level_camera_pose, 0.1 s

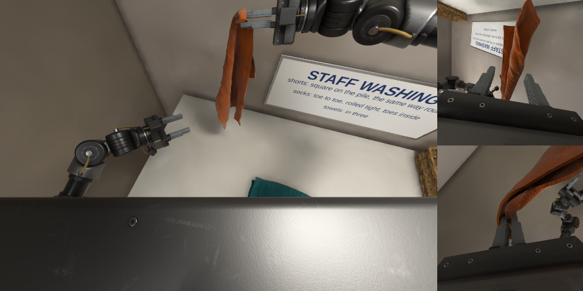R 67 231 471, -98 15 16, 6 88 -47, 7. L -132 511 351, 86 17 48, -48 0 88, 57. Base. Head 0 63. Camera 817, 0 89 45, 100 0 0
R517558368402515516506588453007 L467628338586517548452500588057 B500500500 E500500

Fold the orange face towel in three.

R517558368405515529499588453006 L470628337584517552447500585057 E499500
